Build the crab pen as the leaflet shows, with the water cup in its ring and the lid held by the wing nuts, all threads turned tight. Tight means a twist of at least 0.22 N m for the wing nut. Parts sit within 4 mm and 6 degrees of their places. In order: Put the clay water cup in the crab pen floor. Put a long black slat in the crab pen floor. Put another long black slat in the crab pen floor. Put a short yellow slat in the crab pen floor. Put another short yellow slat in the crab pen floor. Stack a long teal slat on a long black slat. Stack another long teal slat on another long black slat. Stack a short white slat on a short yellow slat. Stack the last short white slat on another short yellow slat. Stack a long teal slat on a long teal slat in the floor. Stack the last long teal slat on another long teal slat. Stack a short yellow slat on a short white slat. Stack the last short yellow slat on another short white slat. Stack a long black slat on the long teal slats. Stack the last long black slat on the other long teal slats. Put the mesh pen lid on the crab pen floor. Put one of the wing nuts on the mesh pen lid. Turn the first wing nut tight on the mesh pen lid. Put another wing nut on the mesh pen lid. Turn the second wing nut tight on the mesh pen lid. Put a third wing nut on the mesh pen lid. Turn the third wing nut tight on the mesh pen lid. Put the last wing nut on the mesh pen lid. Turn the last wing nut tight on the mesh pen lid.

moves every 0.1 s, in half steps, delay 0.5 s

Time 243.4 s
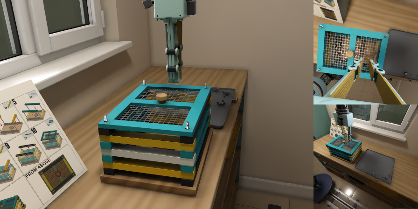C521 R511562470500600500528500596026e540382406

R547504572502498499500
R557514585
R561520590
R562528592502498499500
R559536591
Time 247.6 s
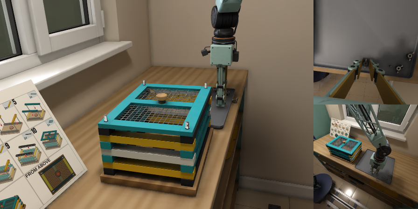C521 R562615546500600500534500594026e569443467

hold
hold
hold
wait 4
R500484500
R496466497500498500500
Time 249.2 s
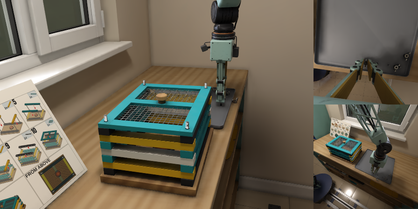C521 R561608545499600501531499595015e568438464

R437414459496460500500
R433420454496460500500
R429430452496460500500
R422446446496460500500
R415462443496460502500
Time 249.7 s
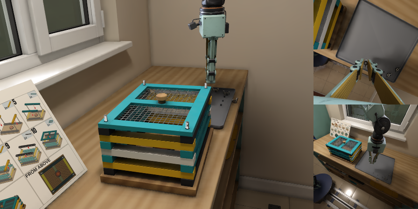C521 R547584536500600502500498600015e560418450

R409480440498462501500
R406496434498462501500
R403502436498462501500
R405502435496462502500
R405502435496462502500
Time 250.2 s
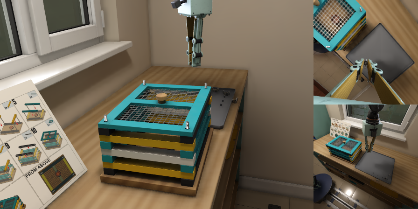C521 R527563522500600501461499592015e549401433

R406504434496462502500
R415504443498466501500
R429504452499472503500
R450506465497482504500
R471510479497488504500
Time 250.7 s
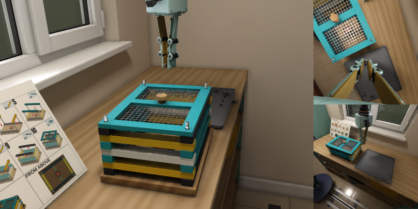C521 R502562505501600501432500573015e534397424

R488512495
R497510499
hold
R500504500
hold
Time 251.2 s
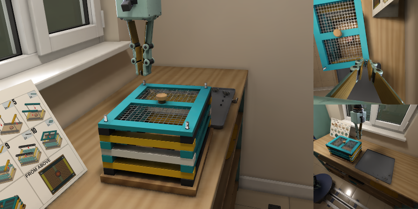C521 R484563493501600501416500554015e525396418

hold
hold
hold
hold
R506502511
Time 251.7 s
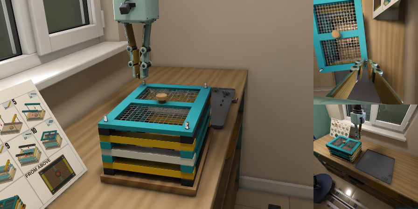C521 R483565492500600500415500552015e525398419

R512504519
R514508522
R511510517
R505508509
R501504502502500499500
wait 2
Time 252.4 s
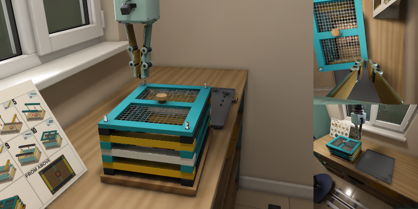C521 R484566494500600500415500552015e525398420

hold
R500502500
R500504500
R500508500
R500510500
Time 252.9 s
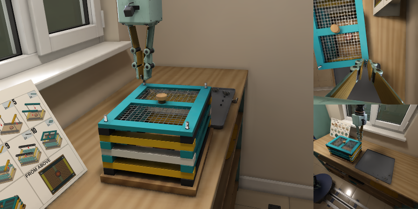C521 R485567496500600500415500552015e526400422

R500510500
R500510500
R500512500
R500512500
hold
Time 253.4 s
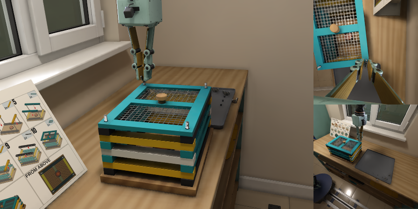C521 R485568496500600500415500552015e525400422

R500500500
hold
hold
hold
hold
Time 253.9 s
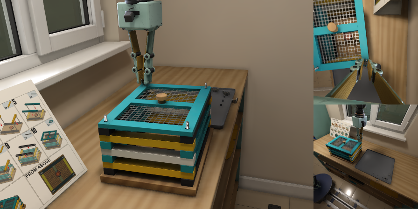C521 R485571496500600500415500552015e525402424

hold
R501500502500534500500
R501498502500570500500
R500498500500584500500
R500498500500584500500
R500498500500584500500
R501498502500584500500
R501498502500586500500
